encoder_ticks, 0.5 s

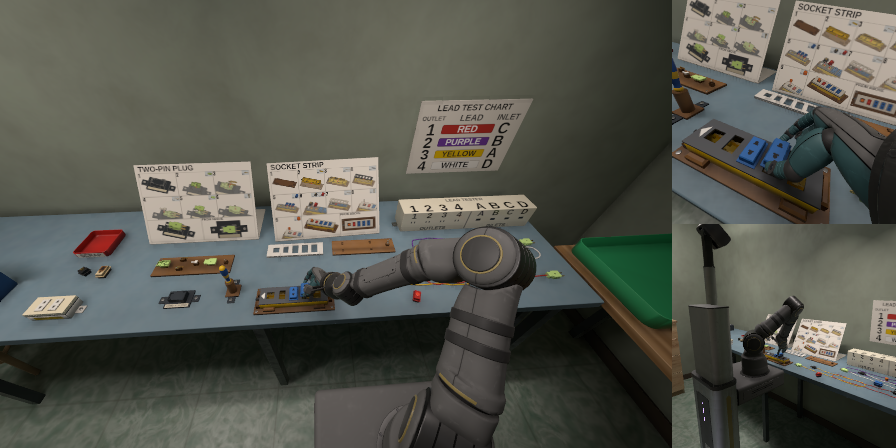R joints 36 47 57 129 20 -23 -13, 455 216 66, 0 58 -82, 100 -1 -1, 20, tips 12 17 104, 12 61 105, 5 37 53. Torso joints 526. Base. Camera 23 153 725, 73 -5 -68, -7 -100 0
2461,2585,2700,3518,2274,1781,1897,20,12,17,104,12,61,105,5,37,53,526,0,0,2048

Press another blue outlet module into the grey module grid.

2445,2618,2682,3510,2257,1760,1894,5,14,44,95,16,35,96,5,38,53,526,0,0,2048
